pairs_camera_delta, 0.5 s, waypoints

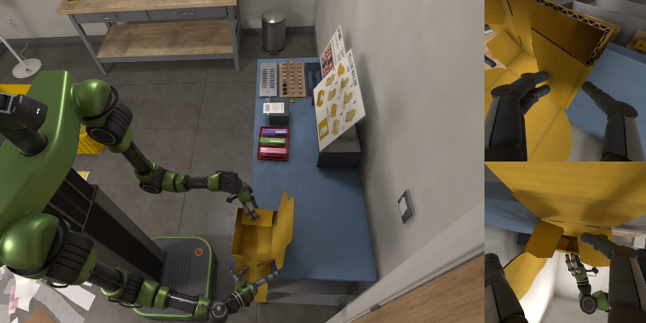R 47 440 1267, 29 -45 85, -93 5 35, 126, tips 0 -104 127, 12 31 147, -12 103 128. L 62 229 1378, 49 80 35, 9 -45 89, 50, tips 0 35 145, 12 -34 147, -12 -31 147. Base. Camera 2155, -9 -54 -83

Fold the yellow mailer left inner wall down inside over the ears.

R: position x=+3 y=-4 z=+16 rotation rx=-0.6 ry=+0.2 rz=+0.0 thumb thumb_x=+0 thumb_y=+0 thumb_z=+0 index index_x=+0 index_y=+5 index_z=+0 middle middle_x=+0 middle_y=+0 middle_z=+1 | L: position x=+0 y=+0 z=+0 rotation rx=+0.1 ry=+0.0 rz=+0.0 grip=-2 thumb thumb_x=+0 thumb_y=-1 thumb_z=+0 index index_x=+0 index_y=+3 index_z=+0 middle middle_x=+0 middle_y=+0 middle_z=+0 | base forward=+0 left=+0 turn_left=+0.0
